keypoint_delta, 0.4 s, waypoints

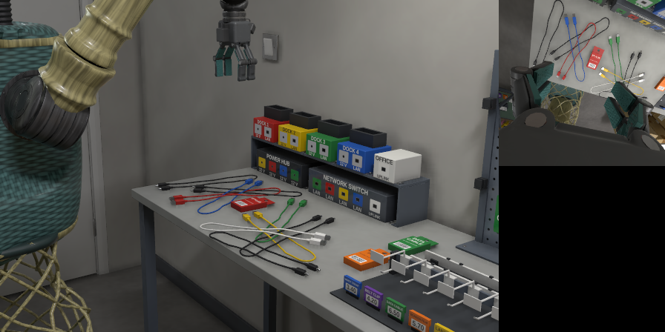R -39 253 1799, 0 100 0, 59 0 -81, 96. Base. Camera 1413, 0 27 96, 100 0 0

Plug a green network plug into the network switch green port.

R570637466519499461495500568 B500500500
